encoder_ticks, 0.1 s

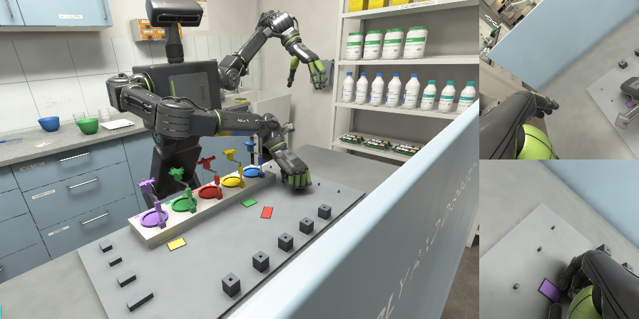R joints 82 2 -103 83 45 -74 93, 519 86 3, 0 0 -100, 100 0 0, 11, tips 17 26 106, 19 61 107, 6 43 74, -10 40 66, -21 39 60. L joints -7 129 28 123 103 -57 53, 414 259 300, 0 0 -100, -100 0 0, 96, tips 15 12 123, 21 -106 124, 4 -106 125, -13 -107 122, -28 -104 102. Torso joints 440. Base. Camera 961 -511 423, -70 59 -39, 66 75 -6
2985,2068,877,2987,2563,1205,3102,11,17,26,106,19,61,107,6,43,74,-10,40,66,-21,39,60,1969,3519,2363,3452,3217,1402,2656,96,15,12,123,21,-106,124,4,-106,125,-13,-107,122,-28,-104,102,440,0,0,2048

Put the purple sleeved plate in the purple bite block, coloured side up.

2984,2068,876,2987,2563,1205,3102,11,17,25,106,18,58,108,6,43,74,-10,40,66,-21,39,60,1969,3519,2363,3451,3217,1401,2656,96,15,12,123,21,-106,124,4,-106,125,-13,-107,122,-28,-104,102,440,0,0,2048
